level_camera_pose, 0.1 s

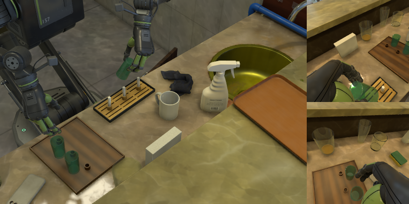R -279 979 883, 37 90 25, 7 24 -97, 71, tips 15 4 125, 24 90 125, 7 90 125, -10 40 66, -21 39 59. L -62 957 1130, -44 90 -5, -43 -16 89, 33, tips 15 -22 124, 24 -69 125, 7 -70 125, -10 -43 56, -22 -42 51. Base. Camera 1153, 2 71 70, 100 -2 0
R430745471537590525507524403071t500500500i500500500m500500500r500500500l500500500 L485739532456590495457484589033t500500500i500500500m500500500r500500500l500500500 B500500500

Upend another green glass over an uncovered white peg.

R430748470524596517508516402071l500500499 L488741538470595498460489591018t501485497i499508498m500507498
